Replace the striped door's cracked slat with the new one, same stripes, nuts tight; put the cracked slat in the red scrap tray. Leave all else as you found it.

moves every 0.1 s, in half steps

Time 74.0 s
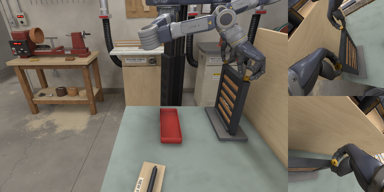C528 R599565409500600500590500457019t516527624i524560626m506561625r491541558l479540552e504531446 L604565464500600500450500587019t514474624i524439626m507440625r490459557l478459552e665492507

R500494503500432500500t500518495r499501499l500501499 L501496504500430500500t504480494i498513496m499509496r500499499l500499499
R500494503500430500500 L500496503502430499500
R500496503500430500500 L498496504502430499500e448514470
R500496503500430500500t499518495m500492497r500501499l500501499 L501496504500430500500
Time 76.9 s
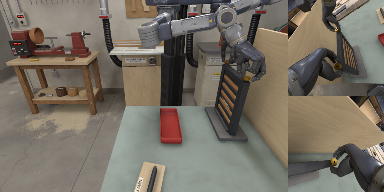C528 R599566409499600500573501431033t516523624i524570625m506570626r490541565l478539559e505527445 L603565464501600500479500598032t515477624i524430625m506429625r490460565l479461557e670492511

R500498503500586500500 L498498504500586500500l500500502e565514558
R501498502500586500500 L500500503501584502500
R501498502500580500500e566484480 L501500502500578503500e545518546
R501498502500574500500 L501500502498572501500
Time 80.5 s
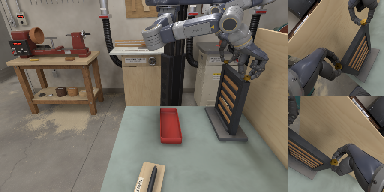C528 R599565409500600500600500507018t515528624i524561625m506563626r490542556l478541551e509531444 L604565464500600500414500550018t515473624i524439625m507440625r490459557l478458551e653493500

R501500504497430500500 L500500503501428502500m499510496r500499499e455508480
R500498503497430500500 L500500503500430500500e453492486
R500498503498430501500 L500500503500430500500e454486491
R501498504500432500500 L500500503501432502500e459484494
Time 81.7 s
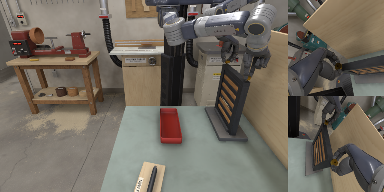C528 R599564409500600500566500575019t515528624i523561625m506563626r490543556l478542551e531525440 L604564464500600500403500475018t516473624i524439625m506441625r490458556l478458551e638488496

hold
hold
R499496506 L499500506
L499502506
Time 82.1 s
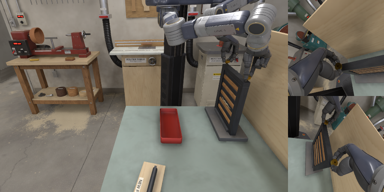C528 R599564409500600500566500575019t515528624i523561625m506563626r490543556l478542551e531525440 L604564464500600500403500475018t516473624i524439625m506441625r490458556l478458551e638488496

hold
R501498504
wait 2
R501488504500508500500 L499492506500506500500
R501476504500516500500 L499480506500516500500e510498502
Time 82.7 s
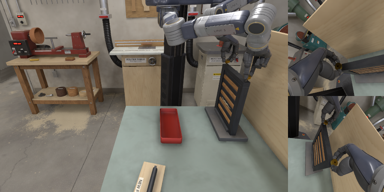C528 R599563410500600500567500574019t515528624i523561625m506563626r490543556l478542551e531525440 L604564465500600501403500477018t516473624i524439625m506441625r490458556l478458551e638488497

R501464504500526500500 L501464504500526500500e519498505
R498456504500532500500 L501456504500532500500e523496507
R490458503500536500500 L493462503500534500500e518502503
R478470502500536500500 L483474504500534500500e509510498
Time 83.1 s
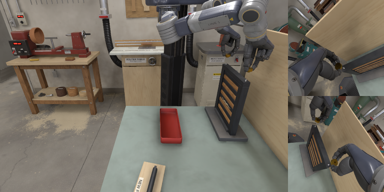C528 R598555410500600500582500557019t515528624i523561625m506563626r490543556l478542551e523523440 L603556465500600501400500499018t516473624i524439625m506441625r490458556l478458551e642487498

R456492500500534500500 L461498506500532500500
R433512497500532500500 L439522508499530498500
R414524495500534500500e411526530 L424544508497532500500
R405532494500536500500e407530541 L418562510498536501500
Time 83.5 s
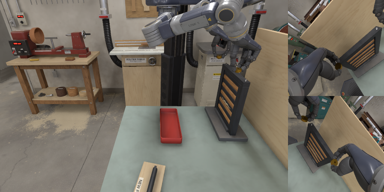C528 R585557408499600500594501534019t515528624i523561625m506563626r490543556l478542551e506527444 L591560465500600500403500523018t516473624i524439625m506441625r490458556l478458551e635491495

R407538496500538500500e412532548 L428576512500538500500
R411544498500538500500t500516495m500489495 L439586513500538500500
R415552497500538500500t500514496m500490496 L446592513498538501500e459550487
R419556496500538500500t500515496 L448594511500538503500e457546491
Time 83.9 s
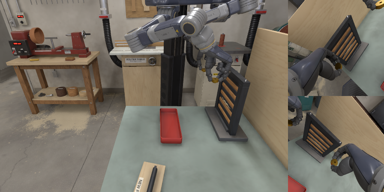C528 R565567407500600500600500505019t515528624i523561625m506563626r490543556l478542551e488536456 L576578467500600500413500550018t516473624i524439625m506441625r490458556l478458551e624501491

R418560497500538500500t500514496m500491496 L446594510501538502500e454554494
R418562497498538501500 L446594510500538500500e461562496
R418562497500538503500 L446594510498538501500e456564500
R419562496501538502500e482518532 L448594511498536501500e457558504
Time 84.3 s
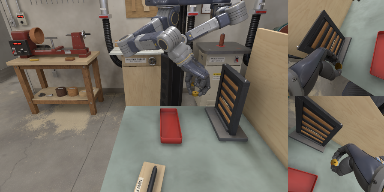C528 R549579405500600500598500479019t515528624i523561625m506563626r490543556l478542551e478544470 L565597469501600501429500570018t516473624i524439625m506441625r490458556l478458551e614514490

R421562497500538500500e476536563 L452594511498534501500e458556508
R419564498497540500500t500515496i499495499e482544566 L458592508498530501500e460556511
R419562498498538501500e487538560 L467588506498524501500e464556513
R419562496500538500500t500516496m499490496e491532553 L477586506498516501500e470554517
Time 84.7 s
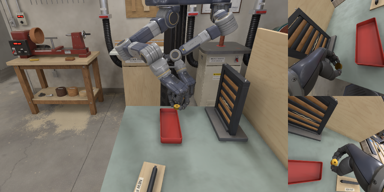C528 R529595404500600500586500449019t515528624i523561625m506563626r490543556l478542551e473552484 L554620470501600501450500587018t516473624i524439625m506441625r490458556l478458551e605526493

R419562496500538500500t500515496m499491496e496530549 L487582503498510501500e475552517
R419562496498538501500e501528546 L494574502498506501500e479550519
R419562496498538501500m500490496e504526540 L500560503e485542517
R419562496500540500500 L500542503e489530514
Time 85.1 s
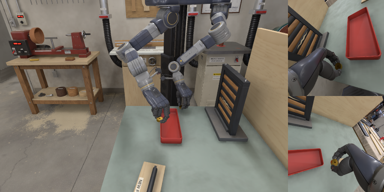C528 R511609402500600500567500426019t515528624i523562625m506563626r490543556l478542551e473559495 L552637471501600500455500589018t516473624i524439625m506441625r490458556l478458551e601537496

R419562498501540502500t500518495i499493498m500489496 L500522503e493516508
R421562497500538503500t501520494i499492497m500489495
R425560496498536501500m500488495
R429556495498532501500 L503502503
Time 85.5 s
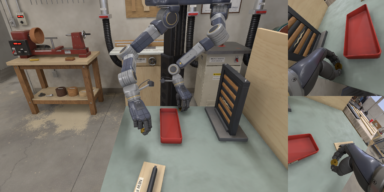C528 R493623401500600501543501410019t515528624i524561625m506563626r490543556l478542551e475564500 L552640471500600500455500589018t516473624i524439625m506441625r490458556l478458551e600539497

R446558497498526501500
R464562500500518500500
R483554501500508500500e514510489
R496542501e510506490
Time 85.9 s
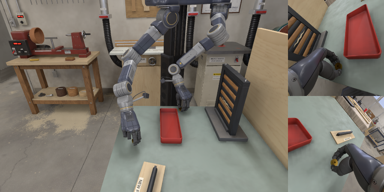C528 R484637400500600501530501405019t515528624i524561625m507563626r490543556l478542551e479568499 L552640470500600500455500589018t516473624i524439625m506441625r490458556l478458551e600539497

R500522503
Rt500514496i499496499m499491496
Rt500515496
hold
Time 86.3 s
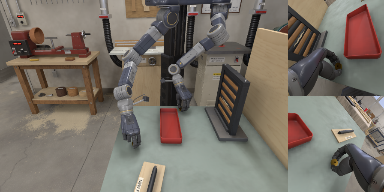C528 R484640400500600500530500405019t515528624i524561625m506563626r490543556l478542551e480568499 L552640470500600500455500589018t516473624i524439625m506441625r490458556l478458551e600539497

R501498502500502500500 L501498502
hold
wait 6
Rt500514496m500491497 Lt501481494i498509497r500499499
Rt500507498i500498499m500496498 L500500503t500491498i499504499m500505498r500499500
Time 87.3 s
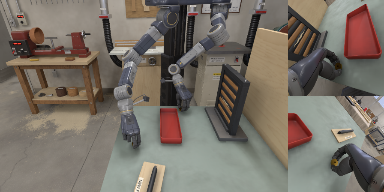C528 R484640400500600500529500404019t515528624i524562625m506563626r490543556l478542551e480568499 L552639470500600500454500589018t516473624i524439625m506441625r490458556l478458551e600539497

R500496503t500499500i500501500m500501500 L501502504t500501500i500499500m500499500r500501500
Rt500498500i500502500m500502500 L501502504t500501500i500498500m500498500r500501500
R500494503t500497500i500503500m500503500 L501500504t500502500i500497500m500497500
R501478502t500497500i500504500m500503500 L500482503t500503500i500496500m500496500
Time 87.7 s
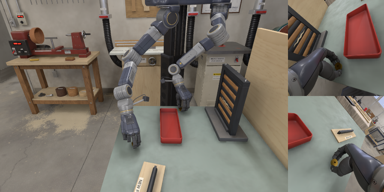C528 R484639400500600501529501404024t515526624i524564625m506565626r490543556l478542551e480568499 L552640471500600500454500589023t516475624i524436625m506439625r490458556l478458551e600539497

R503456503t500493500i500509500m500509500r500499502l500499501 L503460503t500506500i500493500m500491500r500501502l500501502
R513436507500496500500t500492500i500512500m500511499r500499503l500499503 L507434505t500503500m500492500r500501506l501502503e521454481
R527426511500492500500r500498507l500499503 L513414510t499500500l501502505e528438477
R551428518500484500500m500504500r500500505l501499505 L525406518l500501503e541434477
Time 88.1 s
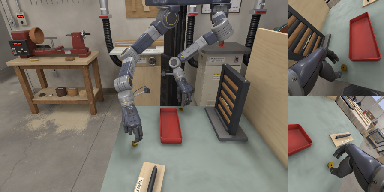C528 R487627401500600500532500405043t515518624i524575625m506576625r490541559l478540553e476566502 L553627471500600500455500589034t515479624i524430625m506430625r490459561l479460554e604530494

R571436525500478500500r500499503 L537410527r500500502e546436481
R587440528500474500500r500500502l500500503 L553420537t500499500r500500502l500500502e554440484
R591440530500474500500r500500502l500500502 L564430544502498499500i499500500e557446488
R592440531500474500500r500500502e495494497 L569440547r500500502e559450494
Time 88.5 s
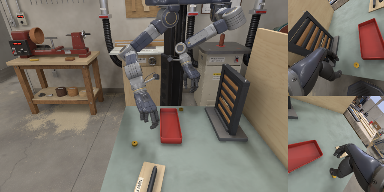C528 R504614406499600500549500413045t515517624i524577625m506577626r490541563l478540558e474563504 L564609478500600500454500589033t515478624i524429625m506430625r490459563l478461557e616517490

R589440531500472500500r500500502e487484484 L573444549502498499500r500500502l500500502e560454498
R591438530502472499500l501500501e486476476 L574444551500498500500e561454502
R591440530502472499500r500500502e490478469 L573446552500498500500e559456506
R591438530500474500500e497482464 L573446552r500500501e560456511
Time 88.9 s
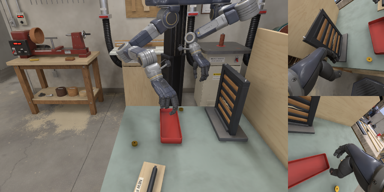C528 R524601413499600500566501425045t515517624i524577625m506577626r490541566l479540559e472559500 L580596489500600500453500588033t515477624i523429625m506430625r490459565l478461559e629506490

R592438531499474498500l500499501e499480457 L574448551502498499500e561456515
R592440531500472497500e501476450 L570450549e558456518
R591440530502472499500 L563454547e553460521
R591440530500472500500 L549464535500498500500e542468520
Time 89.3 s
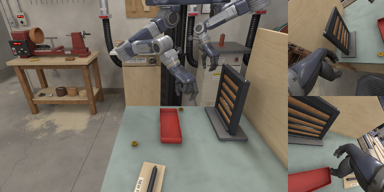C528 R544588419499600500580501440045t515517624i524577625m506577626r490541566l479539560e472554489 L595585499500600500452500588033t515477624i523429625m506430625r490459566l478461559e642497494

R591440530500474500500 L532476523
R589438531500474500500 L516488513
R590438532500472500500
R592440531500472497500e538462423
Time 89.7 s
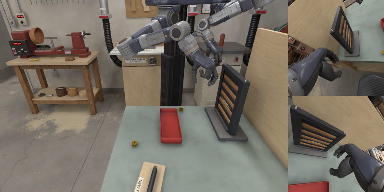C528 R564574425499600500591501458045t515517624i524577625m506577626r490541566l479539560e477547473 L599582502500600500451500587033t515477624i523429625m506430625r490459566l478461559e646494496

R592444531500474497500e547460424
R596452533500472500500e558464425
R599462533500472500500e569470429
R599476533499474498500e573476438
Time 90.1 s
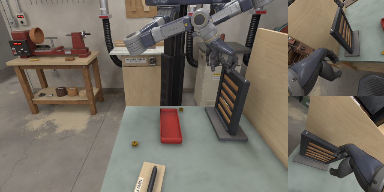C528 R584564432499600500597501478045t515517624i524577625m506577626r490541566l479539560e490539456 L599582502500600500451500587033t515477624i523429625m506430625r490459566l478461559e646494496

R595488531499476498500e572484449
R573496526500480500500e561492464
R548500518500486500500e544496478
R524502511
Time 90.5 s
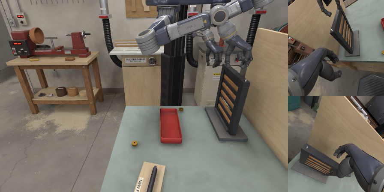C528 R601563437499600500600501493045t515517624i524577625m506577626r490541566l479539560e503536448 L599582502500600500451499587033t515477624i523429625m506430625r490459566l478461559e646494496

hold
hold
hold
hold
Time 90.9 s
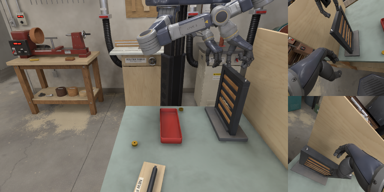C528 R601563437499600500600501493045t515517624i524577625m506577626r490541566l479539560e503536448 L599582502500600500452500587033t515477624i523429625m506430625r490459566l478461559e646494496

hold
L503500500
R500500500
L501498502
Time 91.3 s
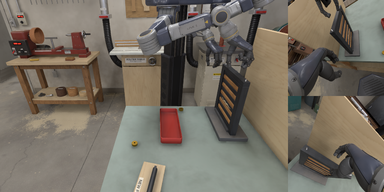C528 R601563437499600500600501493045t515517624i524577625m506577626r490541566l479539560e503536448 L599582502500600500451500587033t515477624i523429625m506430625r490459566l478461559e646494496

hold
hold
hold
R501514504t500505500i500495500m500494500
R501530504
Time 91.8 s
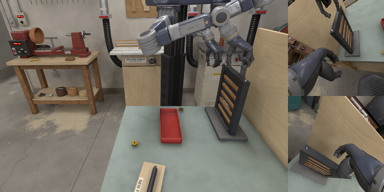C528 R601565437499600500600501493043t515517624i524576625m506576626r490541566l479539560e503537448 L599582502500600500452500587033t515477624i523429625m506430625r490459566l478461559e646494497

R500536503t500505500m500494499
R500532503t500504500i500496500m500494499
R500518503t500504500i500496500m500495500
Rt500504500i500496500m500496500
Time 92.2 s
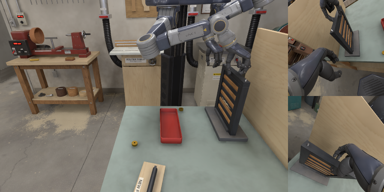C528 R601571437499600500600501493030t515523624i524570625m506568625r490541566l479539560e503541450 L599582502500600500452500587033t515477624i523429625m506430625r490459566l478461559e646494497

Rt500504500i500496500m500496500
Rt500504500i500496500m500495500
Rt500505500i500496500
Rt500499500i500496500m500501500
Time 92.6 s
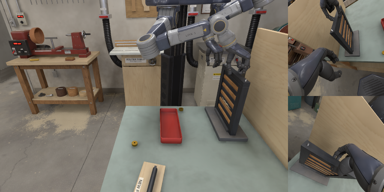C528 R601571437499600500600501493023t515526625i524565625m506564626r490541566l479539560e503541450 L599582502500600500452500587033t515477624i523429625m506430625r490459566l478461559e646494497

Ri500495500
Rt501516496i499494498m500492497r500500498l500501499
Rt503531489i498489496m500485494r500500497l501500497
Rt505541481i497483493m499481491
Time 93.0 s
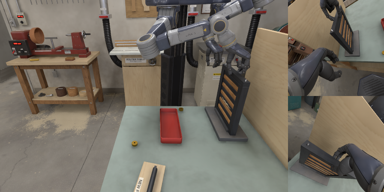C528 R601571437499600500600501493021t515528624i524564625m506563625r490541565l479539559e503541450 L599582502500600500452500587033t515477624i523429625m506430625r490459566l478461559e646494497

Rt505539482r500500497l501500497
Ri497482493m499481491r500500497l501500497
R501494504t505537483r500500497
R501478504r500500497l500500498
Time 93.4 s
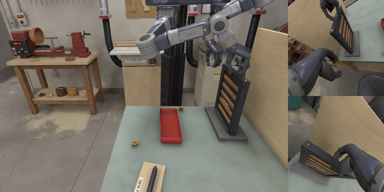C528 R601570437499600500600501493020t515529624i523564625m507564625r490540561l480539555e503541450 L599582502500600500452500587033t515477624i523429625m506430625r490459566l478461559e646494497

R501454504e506472488
R500426503r500501497l500500498e506454482
R497408503e508446481
R484416503e497456490
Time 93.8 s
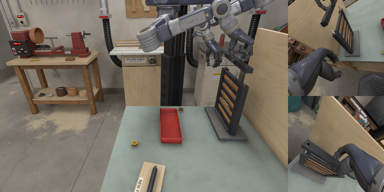C528 R600554437500600500600500493020t515529624i523564625m507564625r490541558l479539553e504533447 L599582502500600500451500587033t515477624i523429625m506430625r490459566l478461559e646494497

R467440501r499501498l500501499e483470501
R445476498
R428510497
R418540494t504537483r500501499l500501499
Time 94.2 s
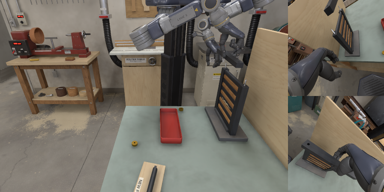C528 R587552436500600500600500493020t515529624i523564625m507564625r490542557l478540552e496532450 L599582502500600500452500587033t515477624i523429625m506430625r490459566l478461559e646494497

R415558494e435554560
R414566495e437554569
R414566495e448554573
R414564495e455548575
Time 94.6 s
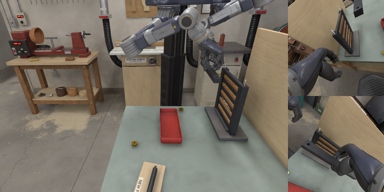C528 R568566434500600500600500493020t515529624i523564625m507564625r490542556l478541551e482544465 L599582502500600500452500587033t515477624i523429625m506430625r490459566l478461559e646494497

R414564495e461542575
R414566495e468540575
R414566495e477536573
R415564494e483530568
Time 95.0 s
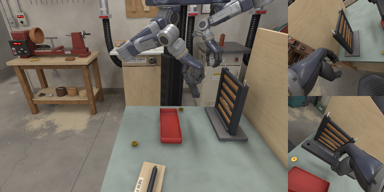C528 R549581432500600500600500493020t515529624i523564625m507564625r490542556l478541551e475553483 L599582502500600500452500587033t515477624i523429625m506430625r490459566l478461559e647494497

R415564494e488526561
R414564495e493522555
R414564495e495518548
R414564495e497514538
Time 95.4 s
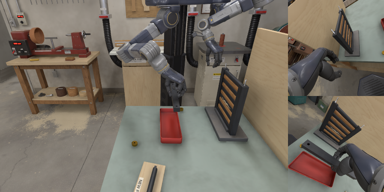C528 R530596430500600500600500493020t515529624i523564625m507564625r490542556l478541551e473559495 L599582502500600500451500587033t515477624i523429625m506430625r490459566l478461559e647494497

R413564494e500510531
R414564495e500508523
R417566495e501506514
R427568495
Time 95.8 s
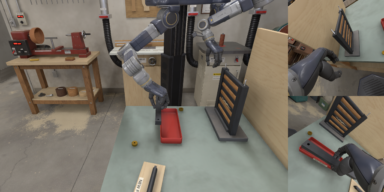C528 R511611428500600500600500493020t515529624i523564625m507564625r490542556l478541551e473561501 L599582502500600500452500587033t515477624i523429625m506430625r490459566l478461559e647494497

R438572496
R452574498
R463574499
R474574500e511512486
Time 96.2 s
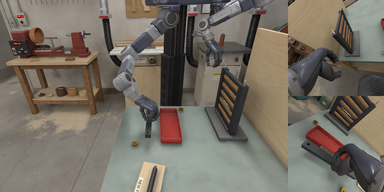C528 R501628427500600500600500493020t515529624i523564625m507564625r490542556l478541551e476564501 L599582502500600500451500587033t515477624i523429625m506430625r490459566l478461559e647494497

R486570501e513510484
R494558502
R498542501
R500520503
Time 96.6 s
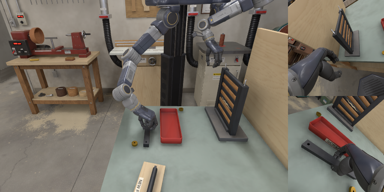C528 R500640427500600500600500493020t515529624i523564625m507563625r490542556l478541551e479567498 L599582502500600500451500587033t515477624i523429625m506430625r490459566l478461559e647494497

R501504504
hold
hold
R501500502t502529489i499486495m499485493l500501500
Rt501510497i500495498m499495498
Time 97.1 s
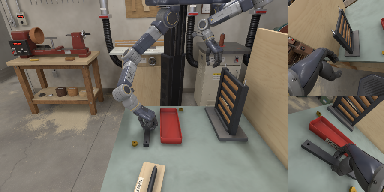C528 R500640427500600500600500493020t515529624i523564625m507564625r490542556l478541551e479567498 L599582502500600500452500587033t515477624i523429625m506430625r490459566l478461559e646494497

Rt500499500i500501500m500501500l500499500
R500496503t500498500i499502500m500502500l500499500
R500480503t500498500i499503500m500503500
R503458503t500497500i499504500m500504500
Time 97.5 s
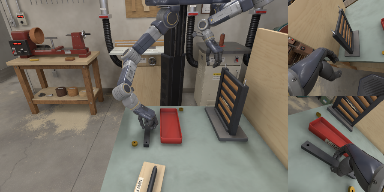C528 R500637427500600500600500493026t515526624i523567625m507567625r490543556l478541551e478567498 L599582502500600500451499587033t515477624i523429625m506430625r490459566l478461559e647494497

R507432502t500494500i500507500m500507500r500500503l501500503
R515412503t500495500i501505500m500505500r500499504l501499503e476476512
R531404506t500497500r500498507l501499506e475474510
R548408508r500499504l500500504
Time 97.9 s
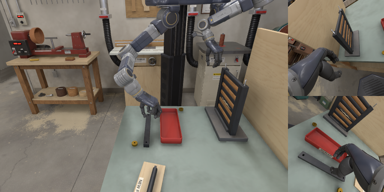C528 R505619428500600500600500493036t515521624i523572625m507572625r490541562l478539556e474562501 L599582502500600500452500587033t515477624i523429625m506430625r490459566l478461559e647494497

R563418508r500501503l500500503
R577430510t500501500r500500502l500500502
R587438509r500500502e499494486
R590442510e500492477
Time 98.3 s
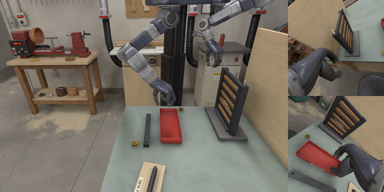C528 R522604429499600500600501493036t515521624i523572625m507572625r490541564l478540558e473561500 L599582502500600500451500587033t515477624i523429625m506430625r490459566l478461559e647494497

R591446511r500500501l501500501e502492470
R591446511r500499501
R591446511
R591446511r500499501
